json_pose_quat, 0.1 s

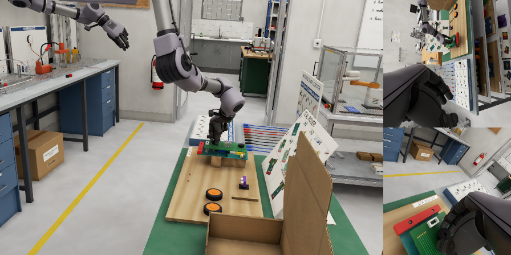R 324 -318 111, 0 0 -100, 60 80 0, 18, tips 14 29 124, 22 62 126, 5 62 125, -12 42 56, -28 40 51. L 399 310 430, 64 0 -76, 14 98 11, 24, tips 15 -27 124, 22 -66 125, 5 -67 125, -11 -40 66, -27 -38 59. Base. Camera -817 -988 597, 78 54 -31, 58 -81 6
{"right": {"position": [0.324, -0.318, 0.111], "rotation": [0.001, -0.316, -0.949, 0.000], "gripper": 0.018, "thumb": [0.014, 0.029, 0.124], "index": [0.022, 0.062, 0.126], "middle": [0.005, 0.062, 0.125], "ring": [-0.012, 0.042, 0.056], "little": [-0.028, 0.040, 0.051]}, "left": {"position": [0.399, 0.310, 0.430], "rotation": [0.342, 0.083, 0.936, 0.029], "gripper": 0.024, "thumb": [0.015, -0.027, 0.124], "index": [0.022, -0.066, 0.125], "middle": [0.005, -0.067, 0.125], "ring": [-0.011, -0.040, 0.066], "little": [-0.027, -0.038, 0.059]}, "base": [0.000, 0.000, 0.000]}

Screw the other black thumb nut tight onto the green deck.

{"right": {"rotation": [-0.001, -0.464, -0.886, 0.000], "gripper": 0.003, "thumb": [0.017, 0.047, 0.119], "index": [0.021, 0.053, 0.123], "middle": [0.005, 0.055, 0.123], "ring": [-0.011, 0.041, 0.057], "little": [-0.027, 0.039, 0.052]}, "left": {"position": [0.399, 0.310, 0.431], "rotation": [0.342, 0.083, 0.935, 0.030], "gripper": 0.025, "index": [0.022, -0.067, 0.125], "little": [-0.027, -0.037, 0.059]}}
